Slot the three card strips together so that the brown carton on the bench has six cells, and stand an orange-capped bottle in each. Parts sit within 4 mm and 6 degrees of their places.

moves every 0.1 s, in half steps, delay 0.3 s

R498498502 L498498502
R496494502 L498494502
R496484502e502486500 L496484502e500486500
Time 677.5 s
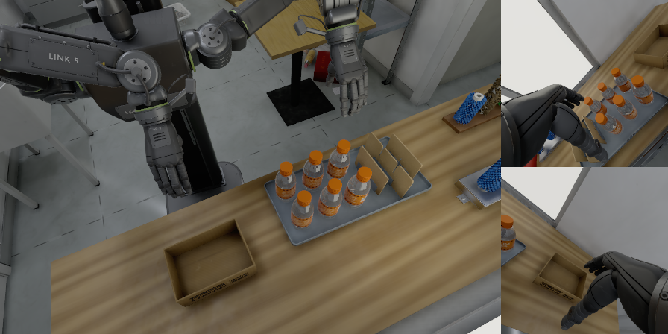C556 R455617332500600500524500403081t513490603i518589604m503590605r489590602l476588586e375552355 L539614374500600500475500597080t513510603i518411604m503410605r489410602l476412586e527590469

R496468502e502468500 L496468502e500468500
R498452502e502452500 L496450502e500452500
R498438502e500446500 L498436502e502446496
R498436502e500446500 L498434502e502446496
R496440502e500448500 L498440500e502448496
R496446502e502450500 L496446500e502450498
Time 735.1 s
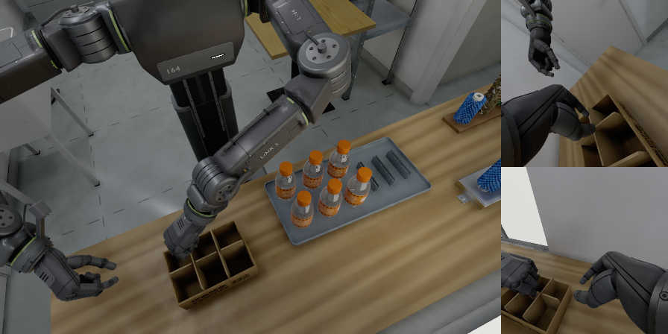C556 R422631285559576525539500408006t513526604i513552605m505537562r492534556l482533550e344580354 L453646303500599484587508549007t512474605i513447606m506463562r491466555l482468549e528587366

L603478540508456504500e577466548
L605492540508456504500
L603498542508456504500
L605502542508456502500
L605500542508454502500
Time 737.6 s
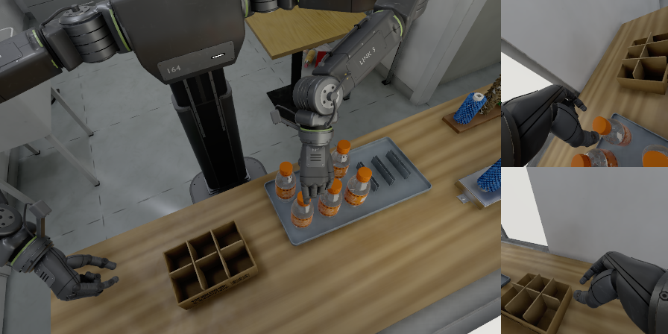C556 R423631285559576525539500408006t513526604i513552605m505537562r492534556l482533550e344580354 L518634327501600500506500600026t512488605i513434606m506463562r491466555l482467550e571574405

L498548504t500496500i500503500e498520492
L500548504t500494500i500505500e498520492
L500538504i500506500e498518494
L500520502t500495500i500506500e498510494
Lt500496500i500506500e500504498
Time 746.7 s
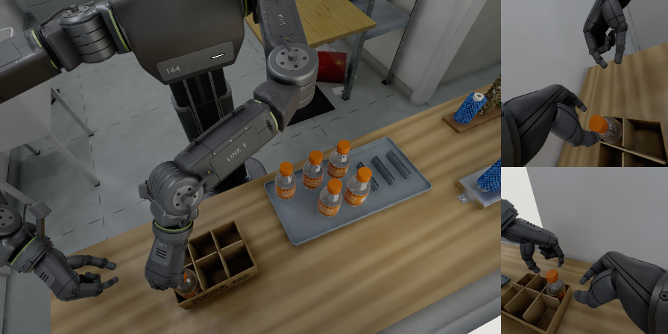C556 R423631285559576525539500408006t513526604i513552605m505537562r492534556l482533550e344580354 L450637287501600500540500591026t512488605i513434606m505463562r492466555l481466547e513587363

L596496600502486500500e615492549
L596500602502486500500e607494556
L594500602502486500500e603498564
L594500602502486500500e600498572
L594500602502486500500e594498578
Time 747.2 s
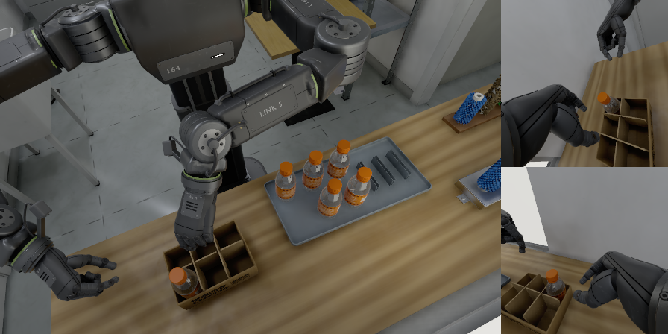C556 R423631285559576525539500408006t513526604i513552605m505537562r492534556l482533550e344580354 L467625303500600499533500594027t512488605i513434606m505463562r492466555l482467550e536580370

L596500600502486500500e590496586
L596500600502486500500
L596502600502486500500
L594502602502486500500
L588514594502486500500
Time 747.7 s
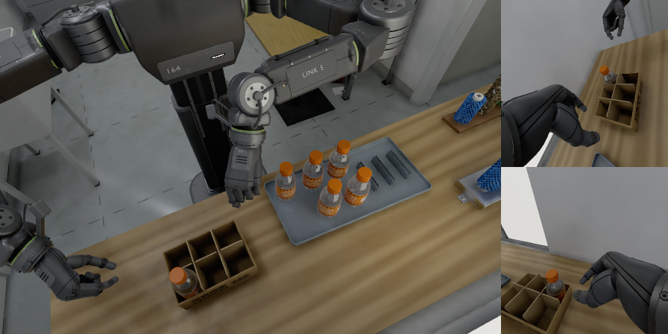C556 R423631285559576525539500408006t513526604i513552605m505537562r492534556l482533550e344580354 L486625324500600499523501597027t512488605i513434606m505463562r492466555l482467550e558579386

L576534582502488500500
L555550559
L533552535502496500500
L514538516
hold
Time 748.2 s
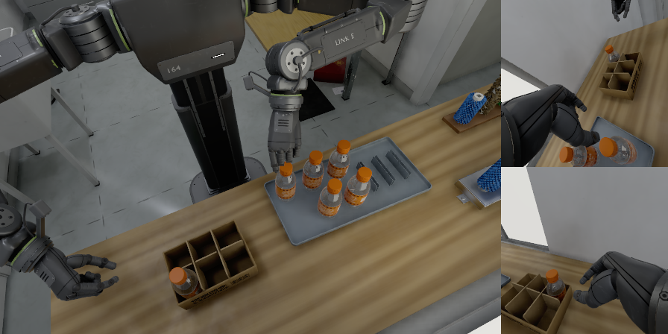C556 R423631285559576525539500408006t513526604i513552605m505537562r492534556l482533550e344580354 L505627344500600499513501599027t512488605i513434606m505463562r492466555l482467550e573581408

hold
hold
hold
hold
L500500502
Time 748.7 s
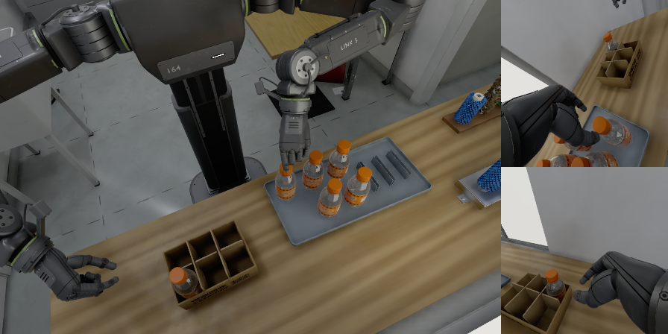C556 R423631285559576525539500408006t513526604i513552605m505537562r492534556l482533550e344580353 L509634348500600500511500599027t512488605i513434606m505463562r492466555l482467550e575585414

hold
L498500500
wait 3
L500508504e500494498
L500518504e500500498
L500536502
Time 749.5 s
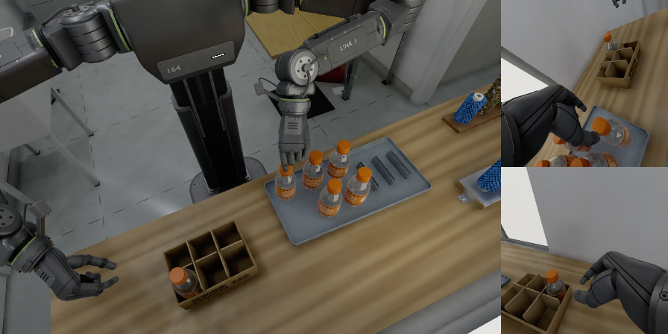C556 R423631285559576525539500408006t513526604i513552605m505537562r492534556l482533550e344580353 L509634348500600500511500599027t512488605i513434606m505463562r492466555l482467550e575585414

L502548502t500497500i500504500
L500548502t500495500i500506500
L502536502i500506500
L500520504500500500500t500495499i500507499
Lt500495499i500507499
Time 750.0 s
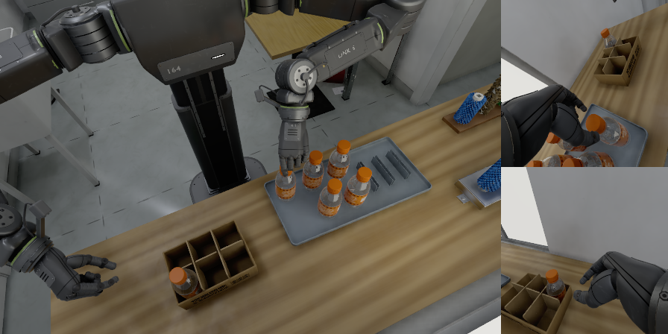C556 R423631285559576525539500408006t513526604i513552605m505537562r492534556l482533550e344581354 L509641348500600500511500599025t512487605i513436606m505463562r492466555l482467550e575587413

L500502504t500495500i500507500
Lt500498500i500503500
Lt501494499i501507498m500500498r500500499l500500499
Lm500500497r500500497l500500498
Lt501490498i501509498
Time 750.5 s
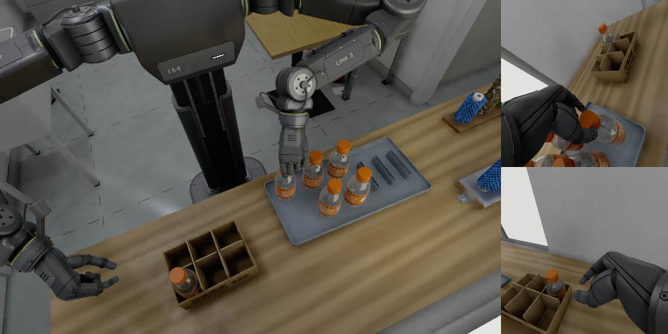C556 R423631285559576525539500408006t513526604i513552605m505537562r492534556l482533550e344581354 L509644348500600500511500599016t512482605i513442606m505463562r492466555l482467550e574589413

L500498502m500500497l501500498
L500486502r500500498l501500498
L500470502m500500497r500500498
L496438498
L486412492500502500500t500491499m500500498r500499498l500499498
L465398477500506500500
L445400463500510500500e470446433
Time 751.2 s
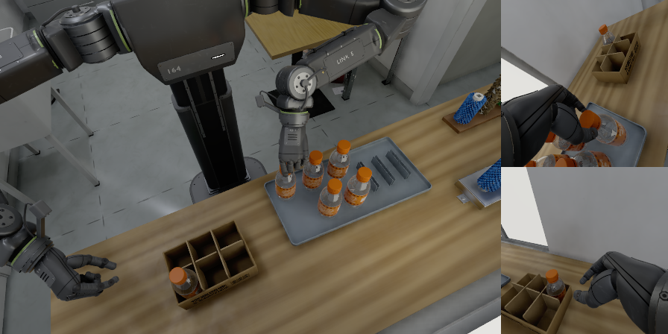C556 R423631285559576525539500408006t513526604i513552605m505537562r492534556l482533550e344581354 L509642348500600500511500599016t513482604i513443606m505463557r492466551l483467546e575588413

L421422446500512500500e452452405
L405446434500516500500
L392474426500516500500
L390488424498518500500
L388496424498518500500
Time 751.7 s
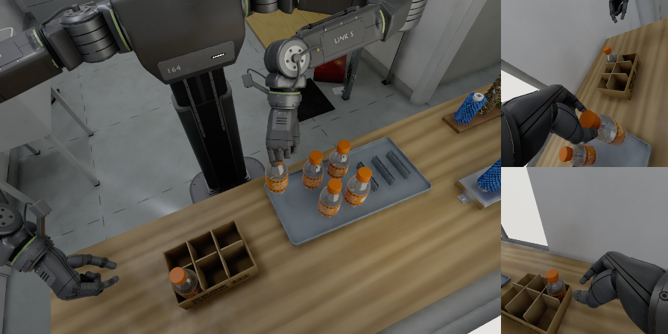C556 R423631285559577525539500408006t513526604i513552605m505537562r492534556l482533550e344580353 L501623342500600500515500599015t512481605i513443606m505463555r492465549l482466545e571579404

L388498424498518502500e404500410
L388500424498518502500e402498420
L390500422498516502500
L390500422498516502500
L392500422498516502500
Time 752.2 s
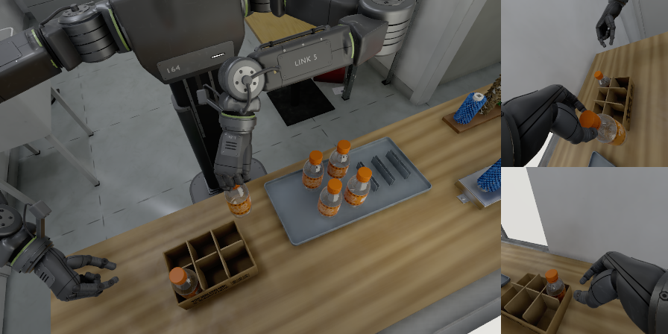C556 R423631285559576525539500408006t513526604i513552605m505537562r492534556l482533550e344580353 L478620325501600501528499596015t512481605i513443606m505463555r492465549l482466545e553577381

L396500428498516500500
L407500434496516500500
L427500450496512500500
L451500465496508502500e438504483
L476500483
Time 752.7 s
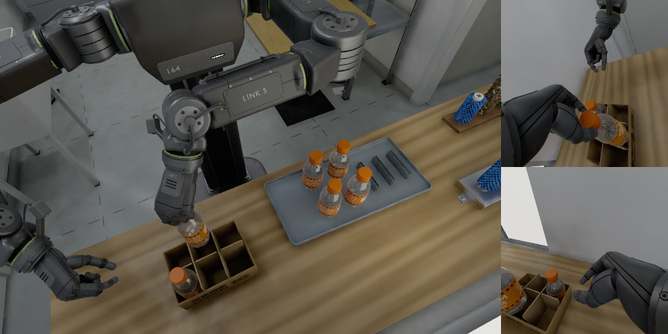C556 R422631285559576525539500408006t513526604i513552605m505537562r492534556l482533550e344580354 L456620310500600502539498592015t512481605i513443606m505463555r492465549l482466545e529577367

hold
hold
hold
hold
hold
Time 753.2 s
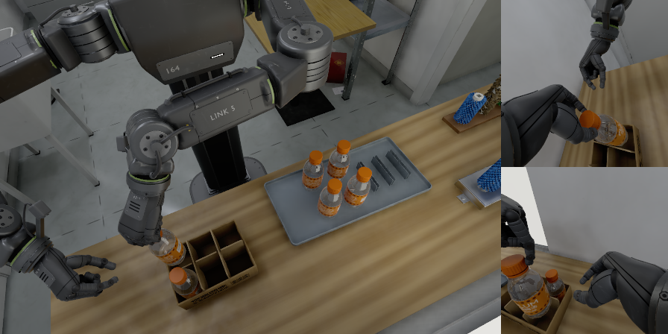C556 R422631285559576525539500408006t513526604i513552605m505537562r492534556l482533550e344580353 L443620300500600500545500589015t512481605i513443606m505463555r492465549l482466545e517578363

hold
L502502504
L502506502502500500500
L502510502
L502510502
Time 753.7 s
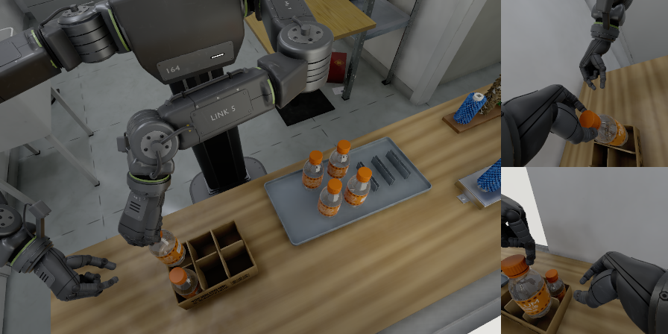C556 R422631285559576525539500408006t513526604i513552605m505537562r492534556l482533550e344580354 L443620300500600500545500589015t512481605i513443606m505463555r492465549l482466545e517578363

L502510504
L502510504
L502510504
L502512504
L502510504
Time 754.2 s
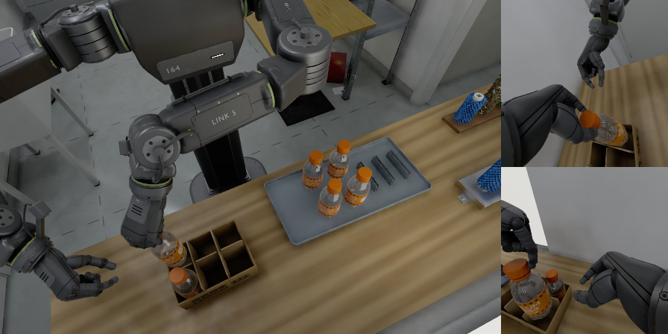C556 R422631285559576525539500408006t513526604i513552605m505537562r492534556l482533550e344580353 L443623300500600501545499589015t512481605i513443606m505463555r492465549l482466545e517579363

L502510504
hold
hold
hold
hold
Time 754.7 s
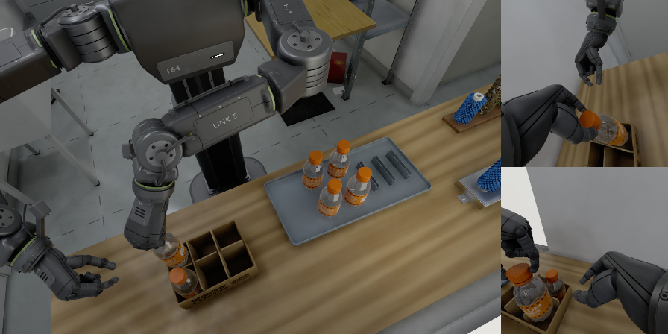C556 R422631285559576525539500408006t513526604i513552605m505537562r492534556l482533550e344580353 L443625300500600501545499589015t512481605i513443606m505463555r492465549l482466545e517581363

L502510502500502502500
L504524502
L504546502
L504562502
L502572504
L502570504
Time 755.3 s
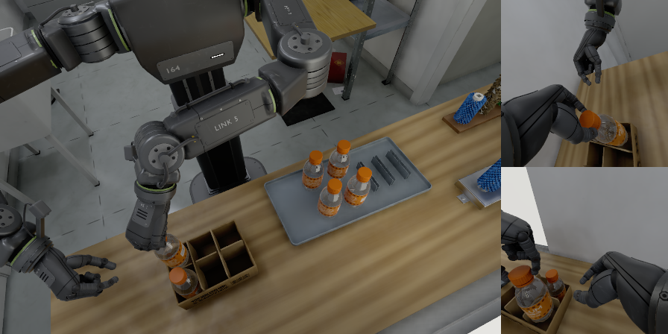C556 R422631285559576525539500408006t513526604i513552605m505537562r492534556l482533550e344580353 L444627300499600501546499589015t512481605i513443606m505463555r492465549l482466545e517582363

L500554504e490544502
L500536504e492534502
L502522504e494526502
L502512504
L502506502
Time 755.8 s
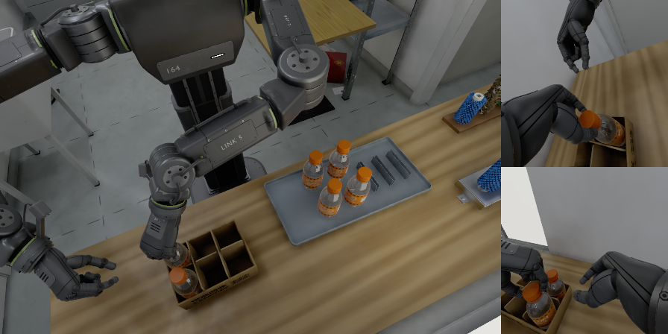C556 R422631285559576525539500408006t513526604i513552605m505537562r492534556l482533550e344580354 L444641300499600501546499589015t512481605i513443606m505463555r492465549l482466545e517590364

L502502502
hold
Lt501493499i501506499
Lt500498500i500502500
L500502504t500501500i500499500
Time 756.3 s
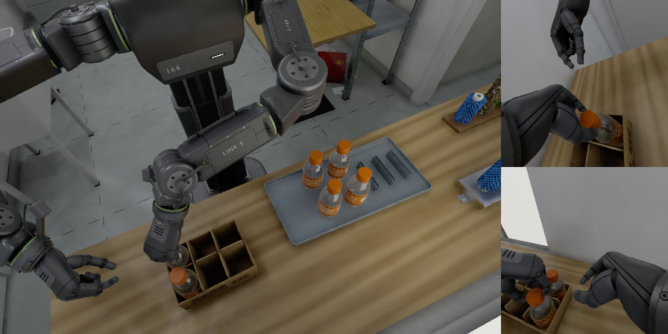C556 R422631285559576525539500408006t513526604i513552605m505537562r492534556l482533550e344580354 L444644300499600501546499589015t512481605i513443606m505463555r492465549l482466545e517594364

Lt500501500i500499500
Lt500502500i500498500
Lt500502500i500498500
L502498502t500505500i500494500m500500501r500500501l500500501
Li500493500m500500504l500501502
Lm500500505r500500502l500502502
Lm500500505l500502503
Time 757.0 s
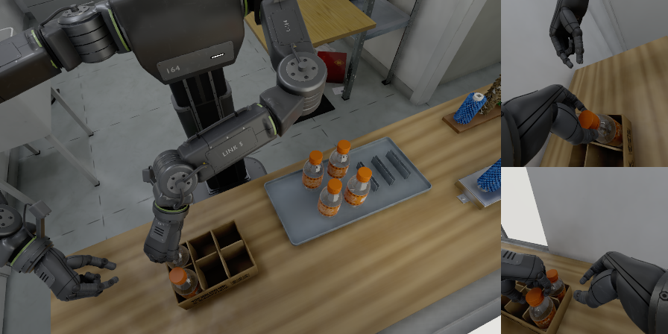C556 R422631285559576525539500408006t513526604i513552605m505537562r492534556l482533550e344580353 L444645300499600501546499589020t512484605i513440606m505463555r492465549l482466545e517594364

Li500499499r500500502
L502494504t501500499m500500502
L502482504r500500502
L502460504m500500501l500499501
L506428506500498500500r500500502
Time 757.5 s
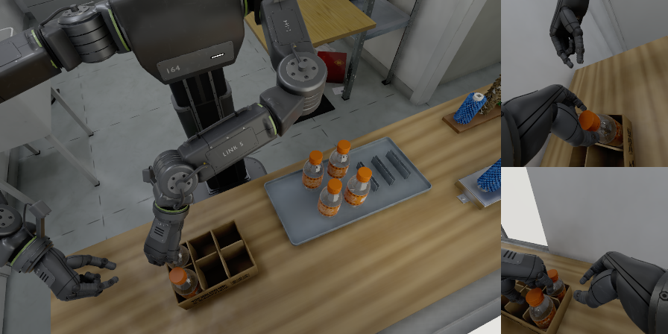C556 R422631285559576525539500408006t513526604i513552605m505537562r492534556l482533550e344580354 L444645300499600501546499589027t512488605i513434605m505463561r492465552l482468548e517594364

L520404510500496500500
L546396521500492500500l500500501
L577410530500488500500r500501501e572448516
L605440542500484500500
L623466547502480500500
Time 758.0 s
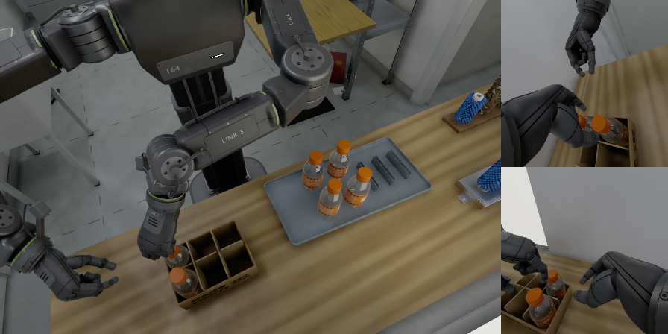C556 R422631285559576525539500408006t513526604i513552605m505537562r492534556l482533550e344580354 L446632300499600501544499590027t513488604i513433605m505463562r492465554l482467549e518589364

L631486549502478500500
L631496549502478498500
L631500551500478498500
L631502551500478498500e598498574
L633502551500478498500e594496582
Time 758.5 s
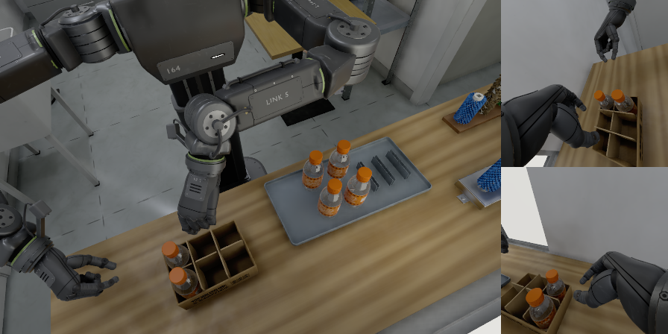C556 R423631285559576525539500408006t513526604i513552605m505537562r492534556l482533550e344580354 L468622309499600501532500595027t513488604i513433605m505463562r492466555l482468550e538582371

L633500551502478500500e584494584
L633500551502478500500
L633500551502478500500
L633502551502478498500
L631502551500478498500
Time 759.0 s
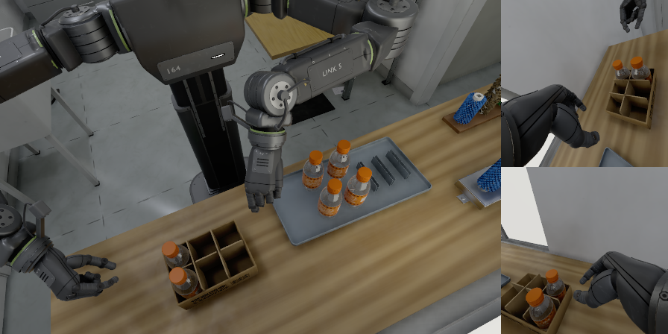C556 R423631285559576525539500408006t513526604i513552605m505537562r492534556l482533550e344580354 L496622319499600500517500599027t513488604i513433605m505463562r492466555l482468550e559582387

L631506551500478498500
L621518547500480498500e540502597
L603544540502482500500
L575562530502488500500
L542562517500492500500
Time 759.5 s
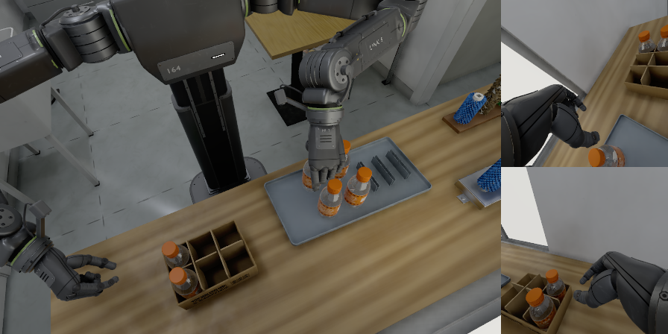C556 R423631285559576525539500408006t513526604i513552605m505537562r492534556l482533550e344580354 L524622329499600500501500600027t513488604i513433605m505463562r492466555l482468550e573583409

L518548508
hold
hold
hold
hold
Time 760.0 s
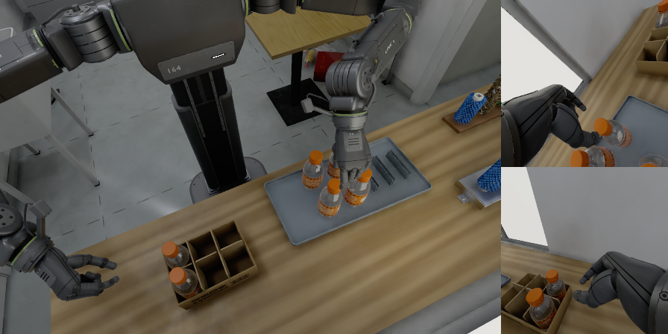C556 R423631285559576525539500408006t513526604i513552605m505537562r492534556l482533550e344580353 L537634334499600500493500600027t513488604i513433605m505463562r492466555l482468550e577586421

L500508504
L500518504
L498538504
L498548504t500497500i500502500
L498548504t500495500i500505500
L500536502
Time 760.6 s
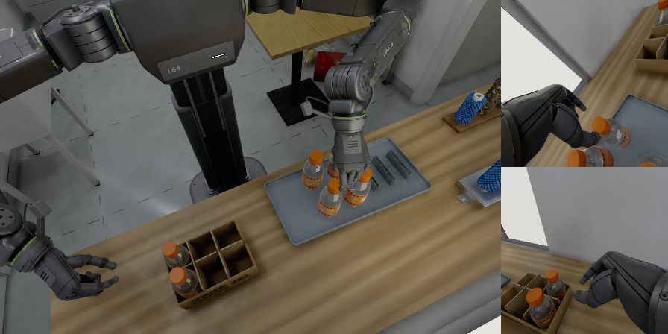C556 R423631285559576525539500408006t513526604i513552605m505537562r492534556l482533550e344580354 L537635334499600500493500600027t513488604i513433605m505463562r492466555l482468550e577587421

L500520502500500498500t500496500i500504500
Lt500497500i500504500
Lt500497500i500504500
Lt500497500i500504500
Lt500499500i500504500
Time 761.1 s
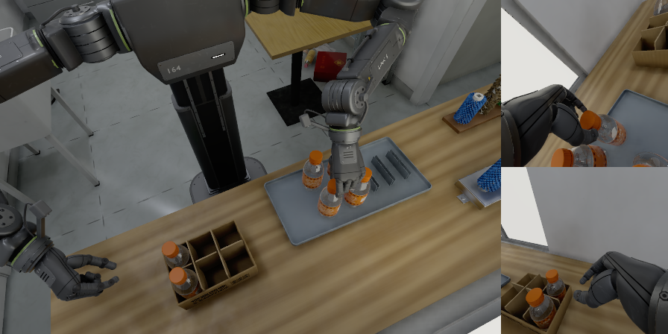C556 R423631285559576525539500408006t513526604i513552605m505537562r492534556l482533550e344580354 L536644334500600500493500600020t513483604i513438605m505463562r492466555l482468550e576591421

Lt500497500i500503500
Lt500494499i501505499m500500497r500500498l501499498
L502498502
L502486502t501492499i501507499r500500497
L500468502t500493499m500500497l500500498
L494436498500502500500r500500498e502470494
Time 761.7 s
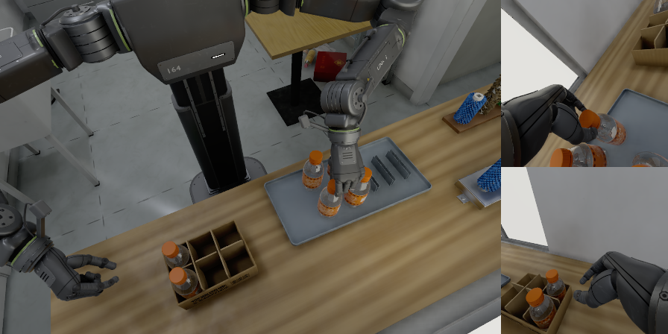C556 R423631285559576525539500408006t513526604i513552605m505537562r492534556l482533550e344580354 L536644334500600500493500600016t513481604i513441605m505463561r492466554l482467549e576591420

L484410494500504500500m500500497r500500498l500500498
L460396481500508500500
L435400467500510500500
L411422452500514500500t501494499i500507498m500499499r499499498l500499499
L393450440500518500500
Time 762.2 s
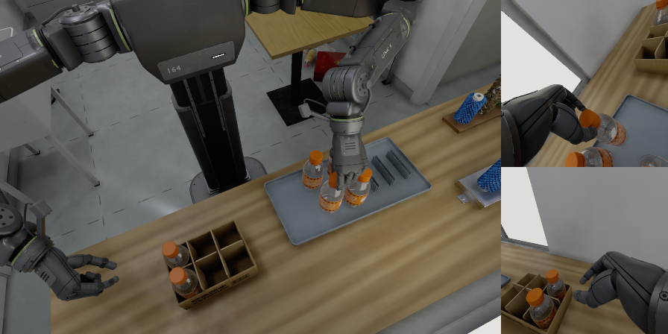C556 R423631285559576525539500408006t513526604i513552605m505537562r492534556l482533550e344580354 L535633333500600500494500600015t513480604i513441606m505463557r492466551l482467546e577587420

L383474435500520500500e446488389
L379490435500522500500e436490389
L379496435500522500500e430494398
L379498435498520500500e422500402
L379498435498520502500e414502406
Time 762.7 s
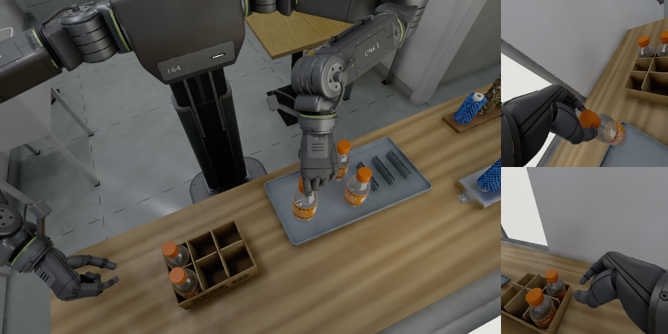C556 R423631285559577525539500408006t513526604i513552605m505537562r492534556l482533550e344580353 L515620321500600501506499600016t513481605i512442605m505462555r491465549l482466545e570582402

L381500435498520502500e408502412
L380500433498522502500e402502420
L381500435498520500500e396502426
L385500437496520500500e393504434
L395500442496518500500e397504446
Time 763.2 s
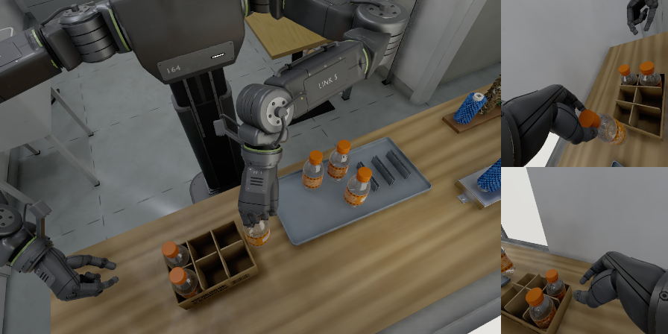C556 R422631285559576525539500408006t513526604i513552605m505537562r492534556l482533550e344580354 L489620307500600501521499598016t513481605i512442605m505462555r491465549l482466545e553581381

L419498456498514502500
L445498471498510502500
L474498487t499493499l500500499
hold
hold
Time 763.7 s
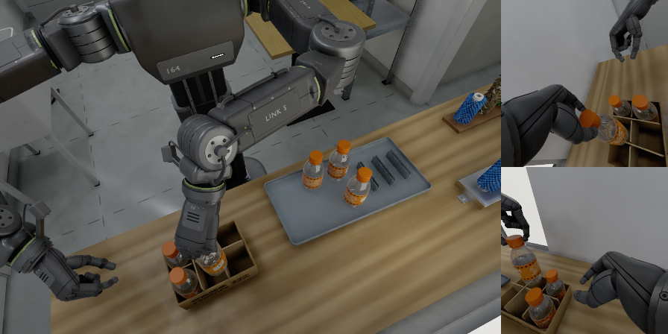C556 R422631285559576525539500408006t513526604i513552605m505537562r492534556l482533550e344580354 L466620294501600501534499594016t513481605i512442605m505462555r491465549l482466545e531581367

L502500502
hold
hold
L502502504
L502506504502500502500
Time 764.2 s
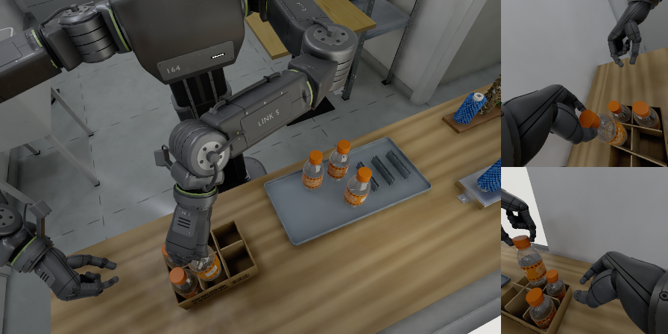C556 R423631285559576525539500408006t513526604i513552605m505537562r492534556l482533550e344580354 L464620292500600500536500593016t512481605i512442605m505462555r491465549l482466544e527581366

L504508504
L502510504
L502512504
L502512504
L502512504
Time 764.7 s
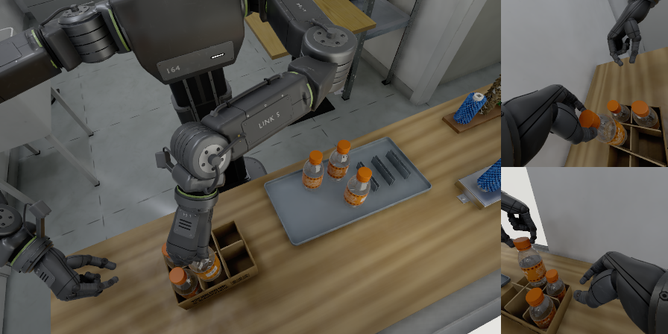C556 R423631285559576525539500408006t513526604i513552605m505537562r492534556l482533550e344580354 L464622292499600501536499593016t512481605i512442605m505462555r491465549l482466544e527582366

L502512504
L502510504
L502508502
L502506502
hold
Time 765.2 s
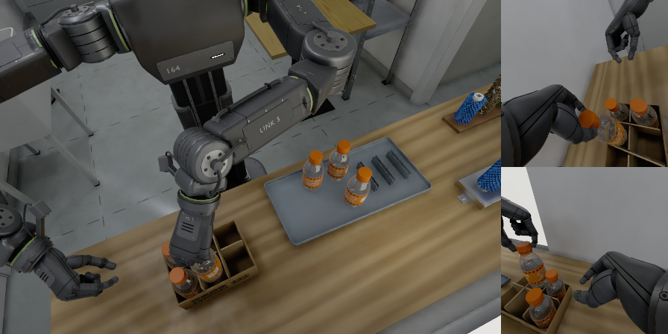C556 R422631285559576525539500408006t513526604i513552605m505537562r492534556l482533550e344580354 L464625292499600501536499593016t512481605i512442605m505462555r491465549l482466544e528583366

L500500504
hold
hold
hold
L502510504
L502524506
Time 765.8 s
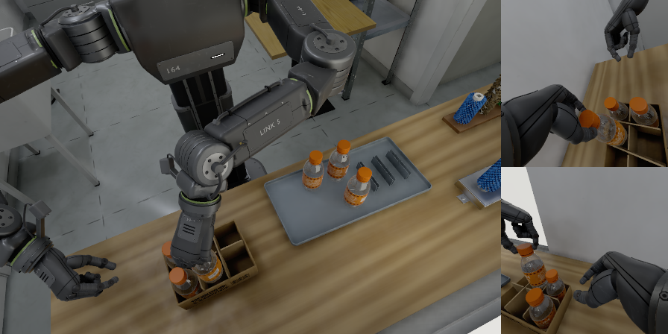C556 R422631285559576525539500408006t513526604i513552605m505537562r492534556l482533550e344580354 L464626292499600501536499593016t512481605i512442605m505462555r491465549l482466544e528584366

L502546506
L502562506
L502572504e494536502
L502572504e494532502
L502556504
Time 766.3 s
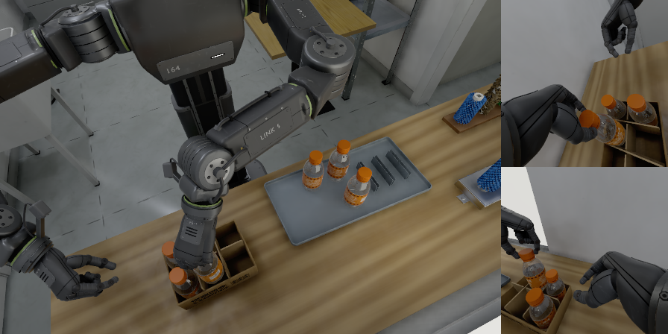C556 R422631285559576525539500408006t513526604i513552605m505537562r492534556l482533550e344580354 L464631293499600501536499593016t512481605i512442605m505462555r491465549l482466544e528586366

L500536504
L500520504
L500512504
hold
L502502502
